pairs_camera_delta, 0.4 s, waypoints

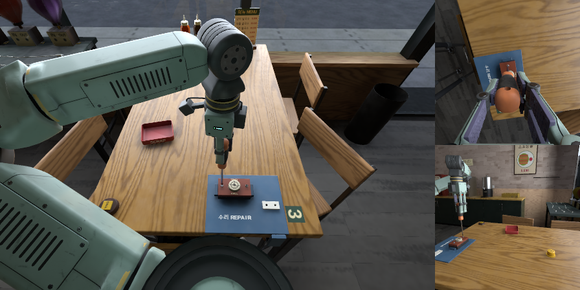R 10 15 494, 0 64 77, 19 -75 63, 31. Base. Head 0 50. Camera 597, 0 -64 -77

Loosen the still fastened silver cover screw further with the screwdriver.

position x=+2 y=-2 z=+2 rotation rx=+0.0 ry=+34.4 rz=+40.7 grip=-9 | base forward=+0 left=+0 turn_left=+0.0
